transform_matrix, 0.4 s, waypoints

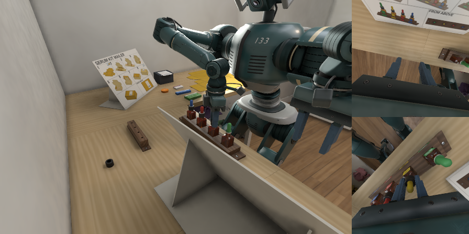R 297 44 85, 0 0 -100, 48 88 0, 25. L 292 362 194, 1 0 -100, 0 -100 0, 47. Base. Camera 708 501 454, -41 -77 -49, -87 49 -4
right matrix: -0.879 0.477 0.000 0.297 0.477 0.879 0.002 0.044 0.001 0.002 -1.000 0.085; gripper: 0.025
left matrix: 1.000 0.005 0.008 0.292 0.004 -1.000 0.002 0.362 0.008 -0.002 -1.000 0.194; gripper: 0.047
base: 0.000 0.000 0.000

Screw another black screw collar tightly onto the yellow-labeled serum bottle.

right matrix: -0.558 0.830 0.001 0.298 0.830 0.558 0.008 0.043 0.006 0.005 -1.000 0.086; gripper: 0.040
left matrix: 1.000 -0.001 0.008 0.292 -0.001 -1.000 -0.002 0.362 0.008 0.002 -1.000 0.193
base: -0.001 0.000 0.000
